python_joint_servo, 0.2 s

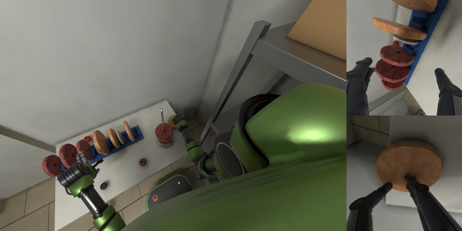R joints 8 0 86 -37 -49 -94, 578 -325 42, 43 8 -90, -33 94 -8, 26, tips 0 -34 145, 12 9 156, -12 11 155. L joints 16 -13 124 0 -100 0, 478 335 182, 74 22 -64, -61 -18 -77, 126, tips 0 75 145, 12 -74 147, -12 -74 147. Torso joints 647. Base. Head -29 56. Camera 95 -34 922, 49 -27 -83, -48 -88 0
right.servo_j([0.146, 0.007, 1.506, -0.653, -0.855, -1.636])
right.gripper.move(0.026)
right.move_thumb(0.000, -0.034, 0.145)
right.move_index(0.012, 0.009, 0.156)
right.move_middle(-0.012, 0.011, 0.155)
left.servo_j([0.279, -0.232, 2.156, -0.002, -1.738, 0.002])
left.gripper.move(0.126)
left.move_thumb(0.000, 0.075, 0.145)
left.move_index(0.012, -0.074, 0.147)
left.move_middle(-0.012, -0.074, 0.147)
torso.move(0.647)
base.move(0.000, 0.000, 0.000)
head.move(-0.499, 0.971)

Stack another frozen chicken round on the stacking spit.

right.servo_j([0.150, -0.086, 1.610, -0.665, -0.909, -1.605])
right.gripper.move(0.027)
right.move_index(0.012, 0.011, 0.155)
right.move_middle(-0.012, 0.010, 0.156)
